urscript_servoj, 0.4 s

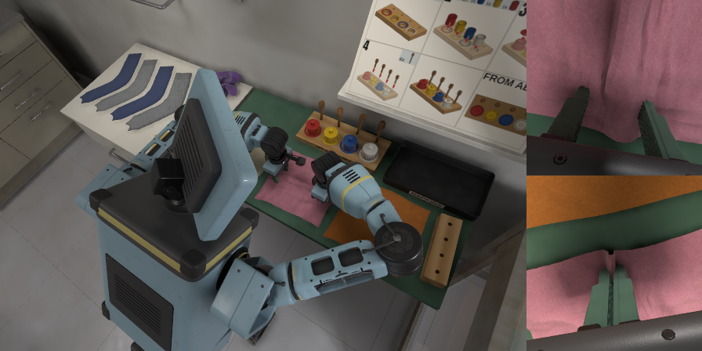R joints 145 50 -116 118 97 -76 156, 466 -238 813, 0 -1 -100, -100 4 0, 2. L joints 123 5 -88 91 88 -92 -7, 469 -53 813, 0 0 -100, -100 5 0, 49. Torso joints 289. Base. Camera 22 -441 1813, 35 38 -85, 54 -83 -15
servoj([2.5288, 0.8773, -2.0165, 2.0561, 1.6907, -1.3281, 2.7217]) # right
rq_move(251) # right
servoj([2.1388, 0.0849, -1.5409, 1.5823, 1.5392, -1.6008, -0.1207]) # left
rq_move(142) # left
set_torso([0.289])
set_base([0.000, 0.000, 0.0000])

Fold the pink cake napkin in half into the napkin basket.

servoj([2.5224, 0.8761, -2.0212, 2.0543, 1.6876, -1.3249, 2.7210]) # right
rq_move(255) # right
servoj([2.1327, 0.0817, -1.5450, 1.5716, 1.5431, -1.6039, -0.1284]) # left
rq_move(149) # left
